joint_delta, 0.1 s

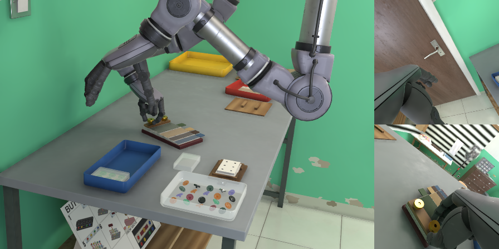R joints 28 7 40 15 -104 -166, 389 -332 50, 0 0 -100, -94 35 0, 23, tips 15 27 124, 22 66 125, 5 64 126, -11 40 66, -27 37 59. L joints -4 7 133 5 -91 5, 415 289 318, 0 0 -100, -100 0 0, 96, tips 15 12 123, 26 -105 124, 5 -106 125, -16 -106 122, -40 -102 103. Torso joints 742. Base. Camera 308 1234 626, -3 -94 -35, -100 0 6

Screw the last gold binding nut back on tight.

R501500499500500500482t500507499i500494499m500494498r500501500l500500500 B500500500
